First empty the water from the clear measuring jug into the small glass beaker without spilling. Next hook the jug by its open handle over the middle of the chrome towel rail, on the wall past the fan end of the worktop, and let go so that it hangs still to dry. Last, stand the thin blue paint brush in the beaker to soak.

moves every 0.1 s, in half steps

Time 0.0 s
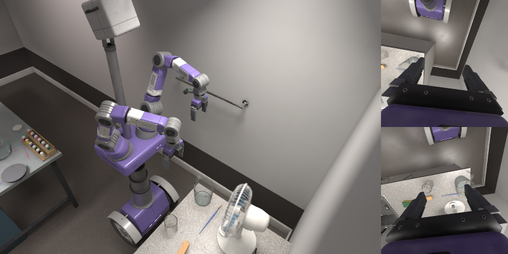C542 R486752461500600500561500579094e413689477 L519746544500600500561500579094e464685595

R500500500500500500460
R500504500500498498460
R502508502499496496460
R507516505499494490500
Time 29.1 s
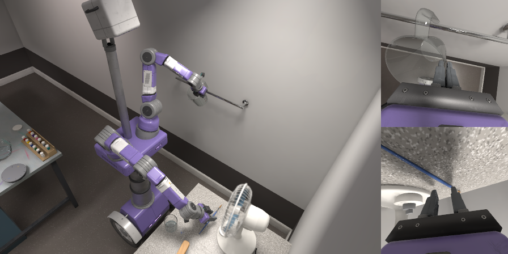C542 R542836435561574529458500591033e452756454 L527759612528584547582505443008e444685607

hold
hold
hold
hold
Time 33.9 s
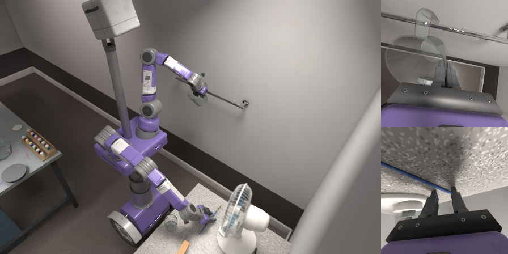C542 R541841435561574528458500591033e452759455 L527759612528584547582505443008e444685607

R500500500
hold
hold
hold
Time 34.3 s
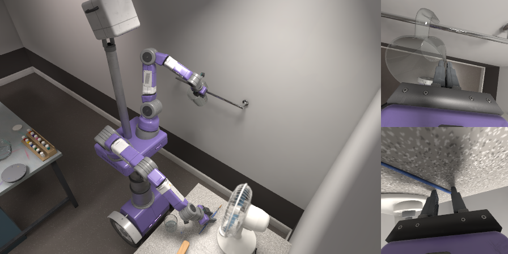C542 R541841435561574528458500591033e452759455 L527759612528584547582505443008e444685607

hold
hold
R500500500500500500467
hold
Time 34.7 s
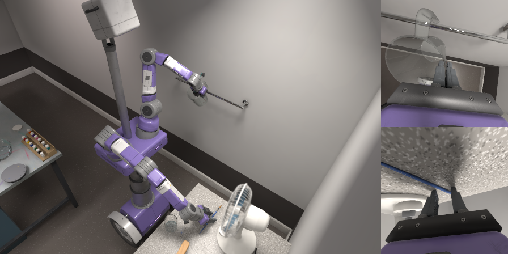C542 R541841435561574528458500591033e452759455 L527759612528584547582505443008e444685607

R500502500
hold
hold
hold
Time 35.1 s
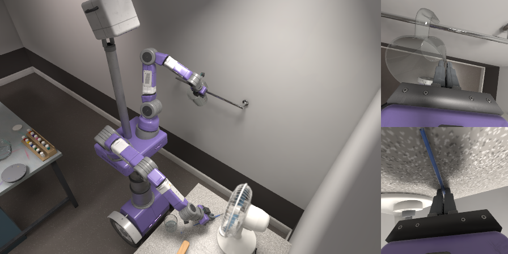C542 R541840435561574528458500591007e452759455 L527759612528584547582505443008e444685607

hold
hold
hold
hold
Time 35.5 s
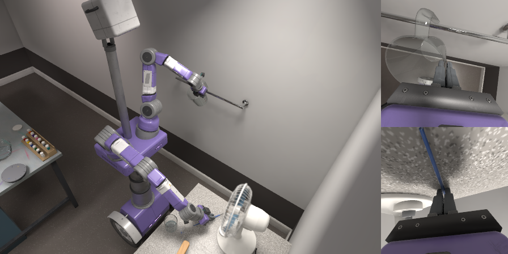C542 R541841435561574528458500591007e452759455 L527759612528584547582505443008e444685607

R500500500
R500494500
R500484500
R500468500
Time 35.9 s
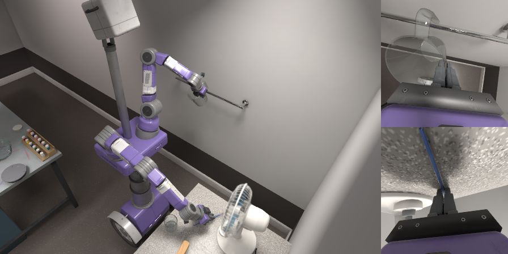C542 R541839435561574528458500591007e452758455 L527759612528584547582505443008e444685607

R500456500
R500468500
hold
hold
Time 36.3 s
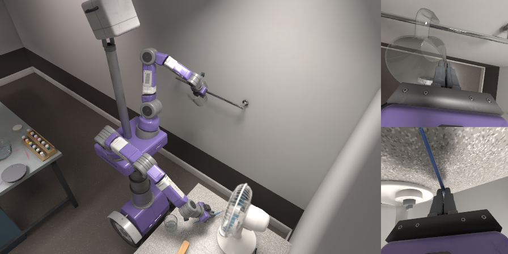C542 R541833435561574528458500591007e451753455 L527759612528584547582505443008e444685607

hold
hold
hold
hold
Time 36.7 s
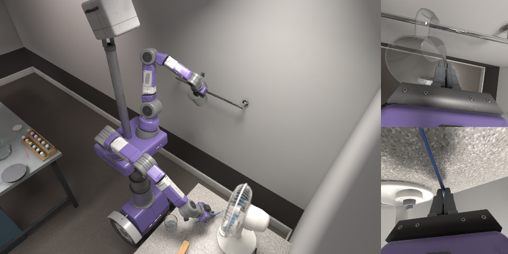C542 R541833435561574528458500591007e451753455 L527759612528584547582505443008e444685607

hold
hold
hold
hold
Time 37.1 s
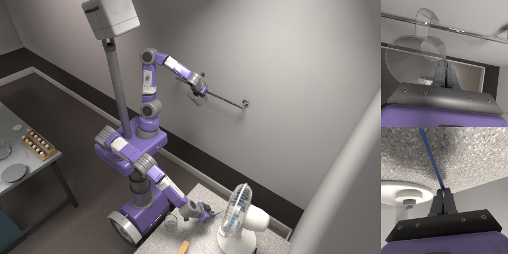C542 R541833435561574528458500591007e451753455 L527759612528584547582505443008e444685607

hold
hold
R500490500 L503504506500498500500
R502478500 L508508513500498498500
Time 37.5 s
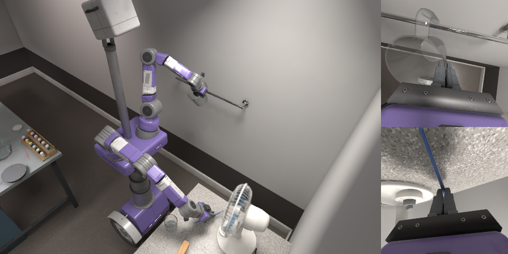C542 R541833435561574528458500591007e451752455 L527760612528584547582505443008e444685607

R502462502498500502500 L515518522500496498500
R500450502 L520526530499494496500
R494434497497498506500 L527536533501494496500
R485426494495498511500 L525544535501494496500
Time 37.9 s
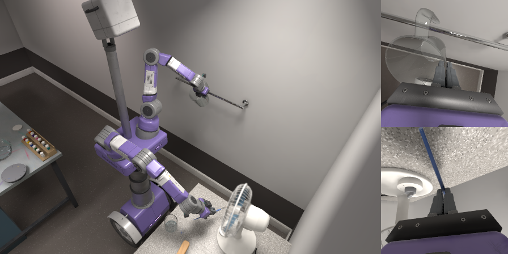C542 R541822435559576527458500591007e451744456 L532766618528583548584503446008e449685605

R475414493492498515500 L522552531503496495500
R466408490490498517500 L522556529
R454408486487498522500e500428542 L520554526504500497500
R445414481486496528500e503442550 L515548522504500497500
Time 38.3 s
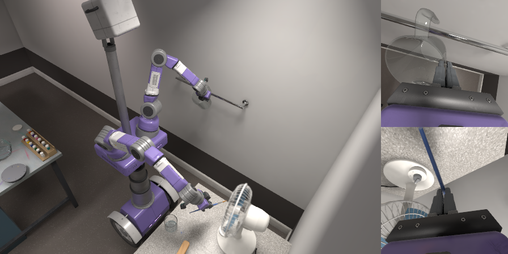C542 R535805433551583523457501590007e450728463 L536776624529582549585502448008e459685602

R441424480484496530500e507456548 L512538516
R436438478484498532500e510470545 L510528511504500499500
R435454479484498532500e514480543 L505514507
R436466478482496533500e515492538 L501506504
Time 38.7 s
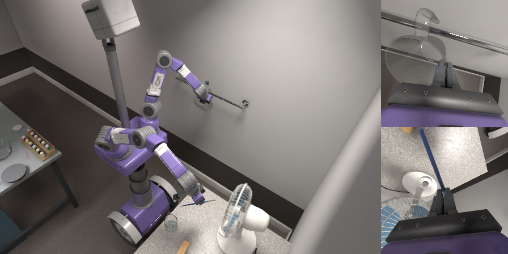C542 R520789428528595512455502589007e452720473 L539784628530580551585502448008e466686601

R435482479483496535500e519502538 L500502502
R435494479483496535500e523510535
R435502479481494535500e523510533
R435508479481496535500e525518535
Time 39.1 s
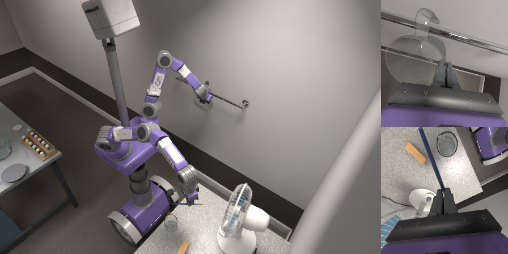C542 R508786424507600501452502588007e456720480 L539784628530580551585502448008e466686601

R435506479483496535500e527524537
R434506477483496535500e529532536
R434504477481496535500e527532537
R436504478481496535500e525534535
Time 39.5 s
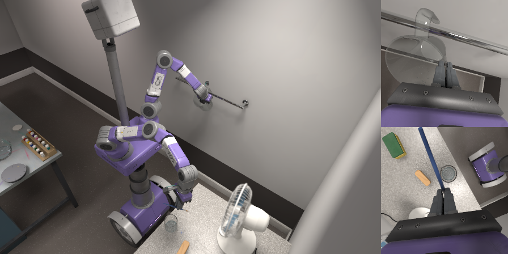C542 R492788419479597486449502586007e461726488 L539784628530580551585502448008e466687601

R441502480482496531500e525536533
R445502481486498528500e522540529
R455502484487498524500e519538524
R466500488489498520500e515528518
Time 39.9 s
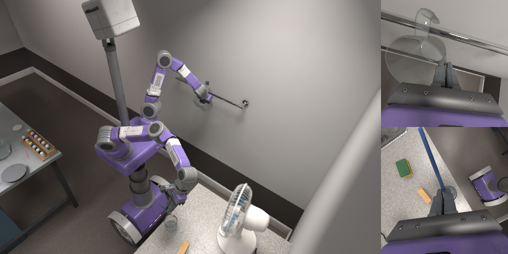C542 R482788415462589476447500585007e466734494 L539784628530580551585502448008e466686601

R475500491492498515500e510522513
R481500495495498509500e509518507
R490502497499500504500
R498500498
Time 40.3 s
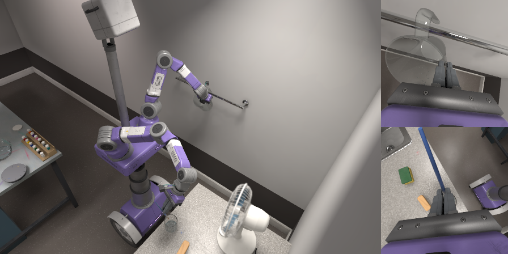C542 R477788413454584471446500584007e468737496 L539784628530581551585502448008e466687601

hold
hold
hold
hold
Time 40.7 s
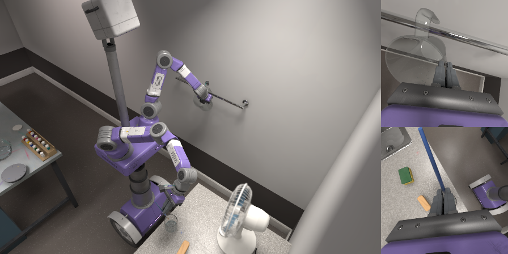C542 R477788413454584471446500584007e468737496 L539784628530580551585502448008e466687601

hold
hold
hold
hold
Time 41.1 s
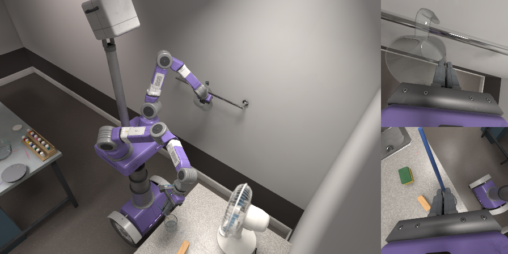C542 R477788413454584471446500584007e468737496 L539784628530580551585502448008e466687601

hold
hold
hold
hold
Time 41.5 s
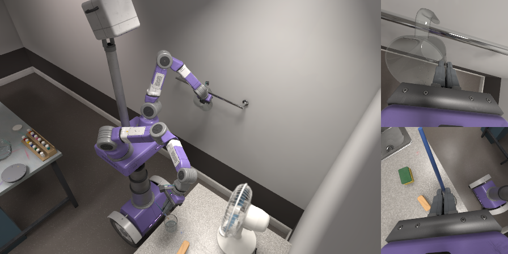C542 R477788413454584471446500584007e468737496 L539784628530580551585502448008e466687601

hold
hold
hold
hold
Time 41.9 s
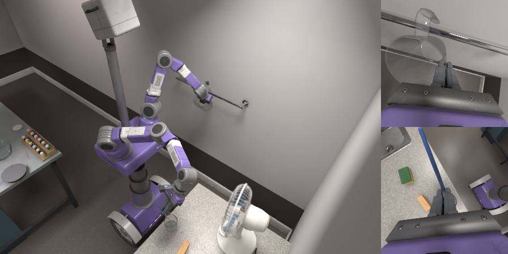C542 R477788413454584471446500584007e468737496 L539784628530580551585502448008e466687601

hold
hold
hold
hold
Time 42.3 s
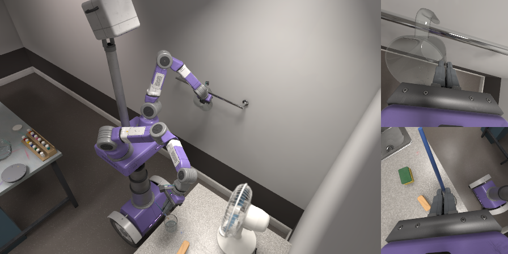C542 R477788413454584471446500584007e468737496 L539784628530580551585502448008e466687601

hold
hold
hold
hold
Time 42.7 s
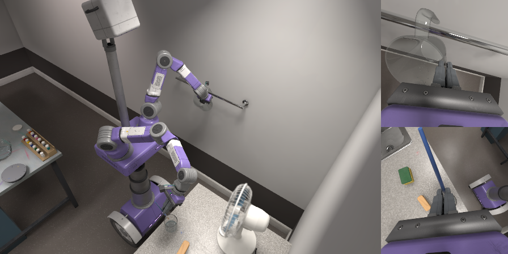C542 R477788413454584471446500584007e468737496 L539784628530580551585502448008e466687601

hold
hold
hold
L500502500
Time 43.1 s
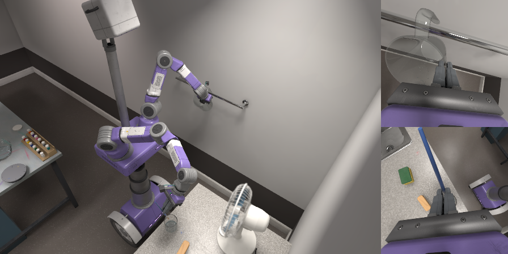C542 R477788413454584471446500584007e468737496 L539784628530580551585502448008e466687601

L502506502502500498500
L503508504
L503508504502500498500
L503508506
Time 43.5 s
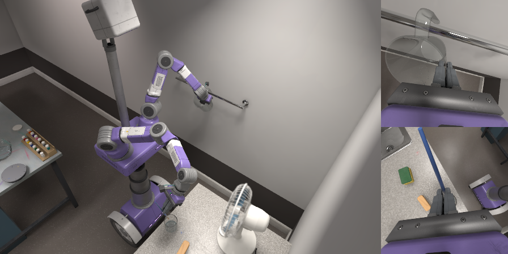C542 R477788413454584471446500584007e468737496 L539786629531580552585501448008e467687601

L503510506
L503510504
L503508504
L503508504
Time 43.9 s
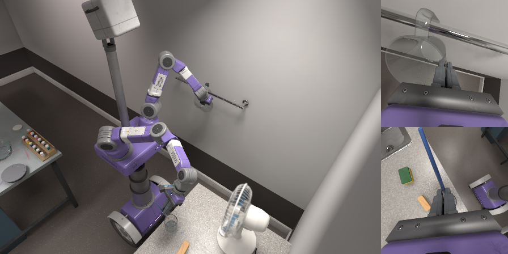C542 R477788413454584471446500584007e468737496 L540788630531580552585501448008e470687600

L503508504502498500500
L503506504
L503506504
L502506502
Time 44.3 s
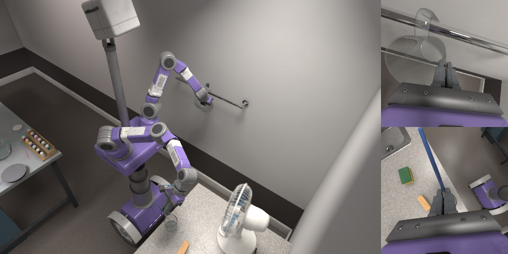C542 R477788413454584471446500584007e468737496 L541789630531579553586501448008e472688600

L503508504
L500498500
hold
hold
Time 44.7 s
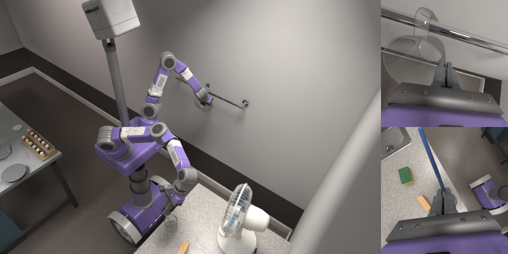C542 R477788413454584471446500584007e468737496 L541790630531579553586501448008e472688600

hold
hold
hold
hold
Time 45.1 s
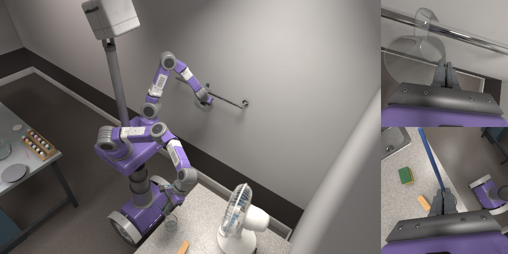C542 R477788413454584471446500584007e468737496 L541790630531579553586501448008e472688600

L500500498500502500529
hold
hold
hold
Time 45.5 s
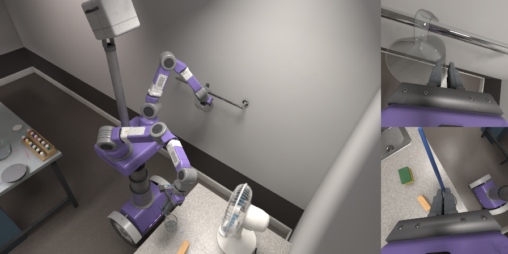C542 R477788413454584471446500584007e468737496 L541789630531579552585501448025e471688600

hold
hold
hold
L498496498
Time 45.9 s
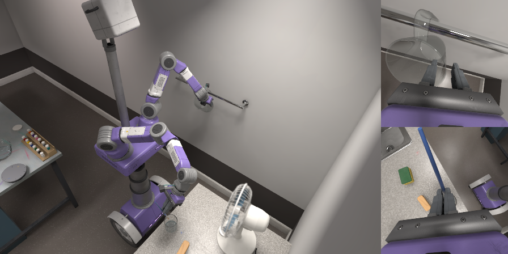C542 R477788413454584471446500584007e468737496 L541790630531579552585501448037e471688600

L495490495
L492480487
L487468480
L484456470
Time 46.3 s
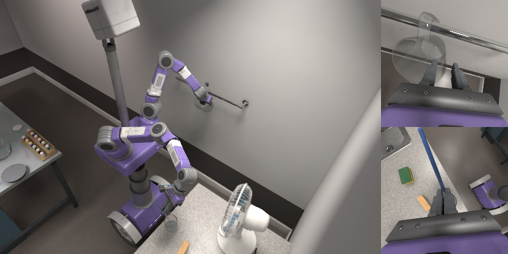C542 R477788413454584471446500584007e468737496 L539785628531579552585501448037e467687601

L479448465
L474448459
L469452454
L467460450
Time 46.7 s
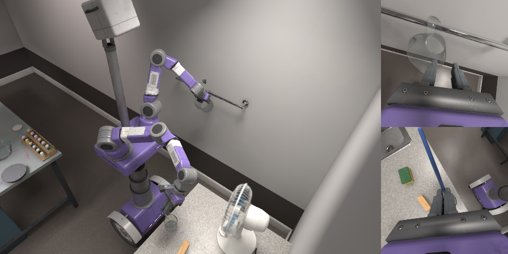C542 R477788413454584471446500584007e468737496 L534776620531579552585501448037e455685603

L467468454
L475480465
L483490476
hold
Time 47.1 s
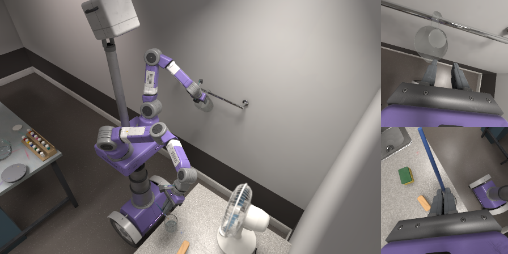C542 R477788413454584471446500584007e468737496 L528769611531579552585501448037e450685605

hold
L500500500
hold
hold
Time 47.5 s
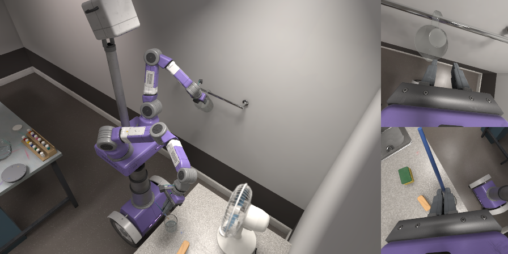C542 R477788413454584471446500584007e468737496 L527769610531579552585501448037e450685605

hold
hold
hold
hold
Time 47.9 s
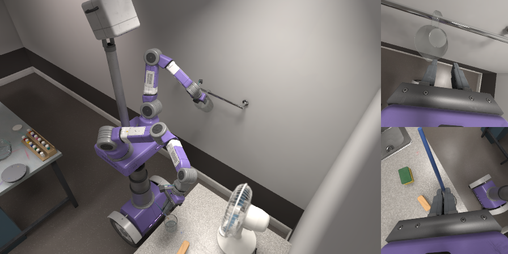C542 R477788413454584471446500584007e468737496 L527769610531579552585501448037e450685605

hold
hold
hold
hold
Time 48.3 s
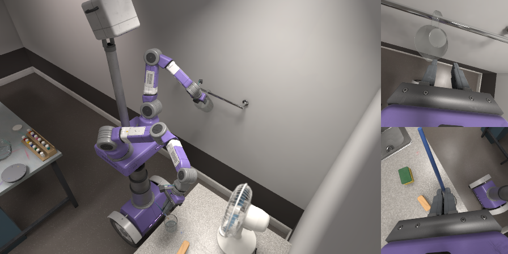C542 R477788413454584471446500584007e468737496 L527769610531579552585501448037e450685605

hold
hold
hold
hold
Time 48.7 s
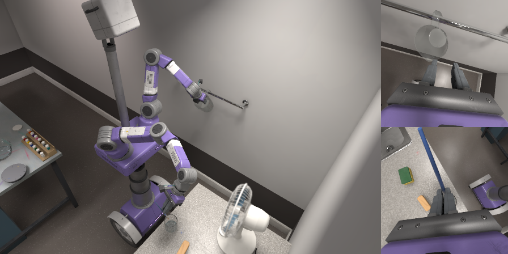C542 R477788413454584471446500584007e468737496 L527769610531579552585501448037e450685605

hold
hold
hold
hold
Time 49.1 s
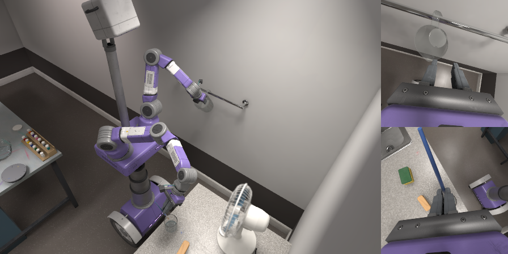C542 R477788413454584471446500584007e468737496 L527769610531579552585501448037e450685605

hold
hold
hold
hold
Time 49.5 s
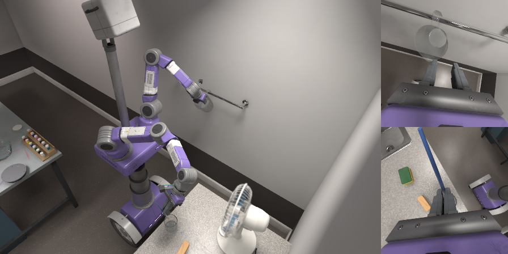C542 R477788413454584471446500584007e468737496 L527769610531579552585501448037e450685605

hold
hold
hold
hold
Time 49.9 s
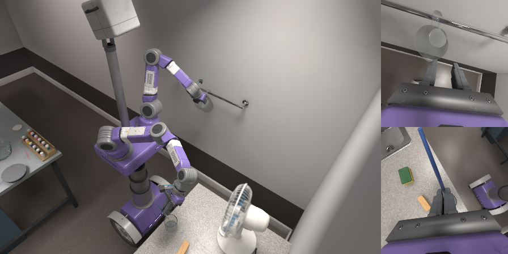C542 R477788413454584471446500584007e468737496 L527769610531579552585501448037e450685605

hold
hold
hold
hold
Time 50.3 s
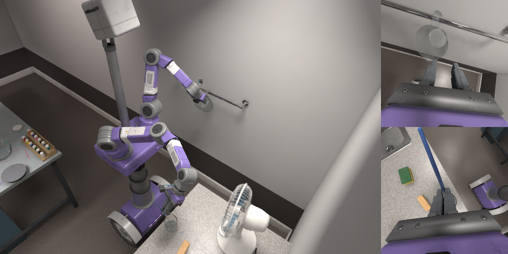C542 R477788413454584471446500584007e468737496 L527769610531579552585501448037e450685605

hold
hold
hold
hold
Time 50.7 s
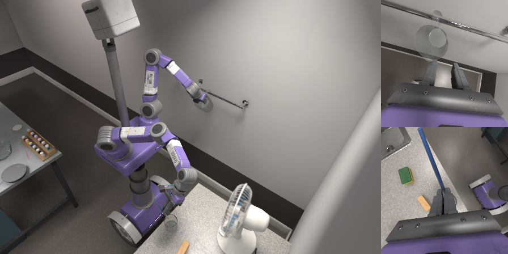C542 R477788413454584471446500584007e468737496 L527769610531579552585501448037e450685605

hold
hold
hold
hold
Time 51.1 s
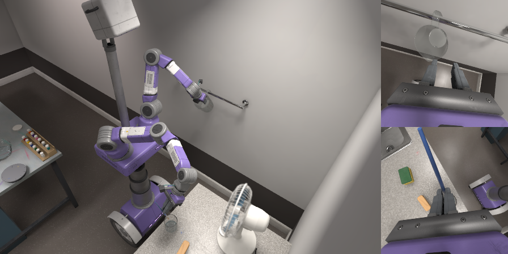C542 R477788413454584471446500584007e468737496 L527769610531579552585501448037e450685605

hold
hold
hold
hold
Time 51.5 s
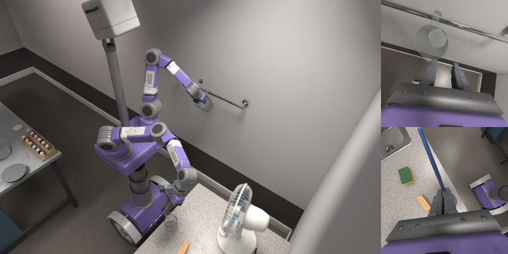C542 R477788413454584471446500584007e468737496 L527769610531579552585501448037e450685605

hold
hold
hold
hold
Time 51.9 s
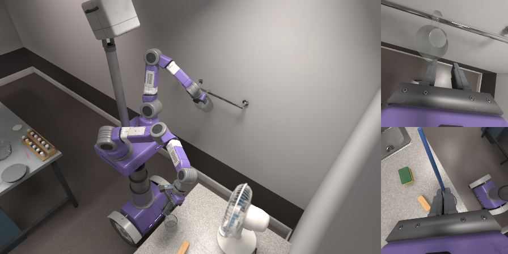C542 R477788413454584471446500584007e468737496 L527769610531579552585501448037e450685605

hold
hold
hold
hold
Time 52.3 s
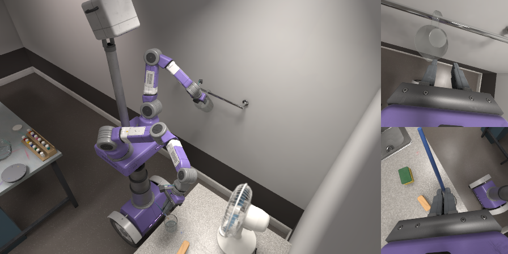C542 R477788413454584471446500584007e468737496 L527769610531579552585501448037e450685605

hold
hold
hold
hold
